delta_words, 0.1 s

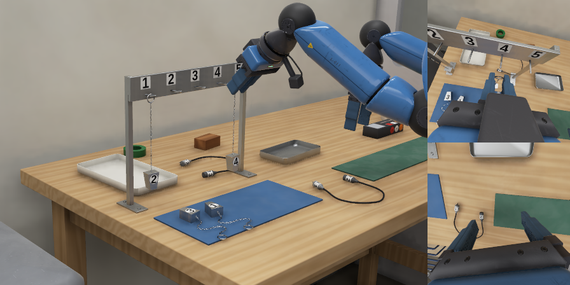R 376 411 1584, -12 99 -3, 52 9 85, 94. L 61 290 1424, -49 71 51, 72 0 70, 19. Camera 542, 1 29 96, 100 -2 0

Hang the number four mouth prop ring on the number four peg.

R right 0 L left 4 up 1 away 5 tipaway 0 close 19
